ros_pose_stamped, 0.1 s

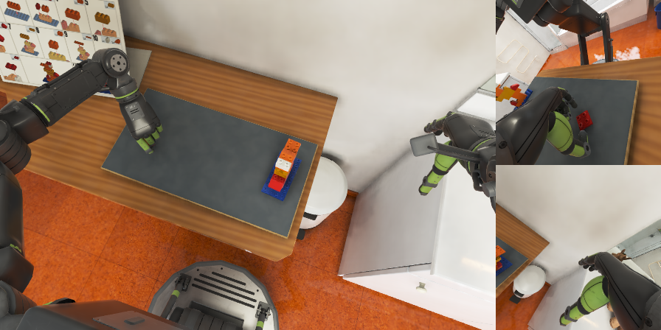R 488 -313 1064, 0 0 -100, 100 0 0, 96, tips 15 -12 123, 21 106 124, 4 106 125, -13 107 122, -28 104 102. L 466 303 778, 1 0 -100, 70 71 1, 33, tips 16 -14 110, 15 -81 115, 6 -43 74, -10 -40 66, -22 -39 60. Base. Camera 193 -85 1563, 34 12 -93, 32 -95 0
right_pose: {position: {x: 0.4879, y: -0.3129, z: 1.0638}, orientation: {x: -0.707, y: -0.707, z: 0.000, w: 0.001}}
right_gripper: {position: 0.0960}
right_thumb: {thumb_x: 0.0150, thumb_y: -0.0119, thumb_z: 0.1231}
right_index: {index_x: 0.0211, index_y: 0.1056, index_z: 0.1242}
right_middle: {middle_x: 0.0039, middle_y: 0.1062, middle_z: 0.1253}
right_ring: {ring_x: -0.0125, ring_y: 0.1067, ring_z: 0.1216}
right_little: {little_x: -0.0282, little_y: 0.1044, little_z: 0.1022}
left_pose: {position: {x: 0.4661, y: 0.3030, z: 0.7777}, orientation: {x: 0.378, y: 0.926, z: 0.002, w: 0.003}}
left_gripper: {position: 0.0329}
left_thumb: {thumb_x: 0.0161, thumb_y: -0.0144, thumb_z: 0.1096}
left_index: {index_x: 0.0153, index_y: -0.0814, index_z: 0.1153}
left_middle: {middle_x: 0.0060, middle_y: -0.0432, middle_z: 0.0742}
left_ring: {ring_x: -0.0103, ring_y: -0.0403, ring_z: 0.0662}
left_little: {little_x: -0.0217, little_y: -0.0387, little_z: 0.0599}
base: {forward: 0.0000, left: 0.0000, turn_left: 0.000}

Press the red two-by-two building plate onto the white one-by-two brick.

left_pose: {position: {x: 0.4661, y: 0.3027, z: 0.7656}, orientation: {x: 0.378, y: 0.926, z: 0.002, w: 0.004}}
left_gripper: {position: 0.0186}
left_thumb: {thumb_x: 0.0171, thumb_y: -0.0254, thumb_z: 0.1066}
left_index: {index_x: 0.0162, index_y: -0.0714, index_z: 0.1073}
left_middle: {middle_x: 0.0060, middle_y: -0.0432, middle_z: 0.0743}
left_ring: {ring_x: -0.0104, ring_y: -0.0400, ring_z: 0.0654}
left_little: {little_x: -0.0214, little_y: -0.0387, little_z: 0.0600}
base: {forward: -0.0001, left: 0.0002, turn_left: 0.000}
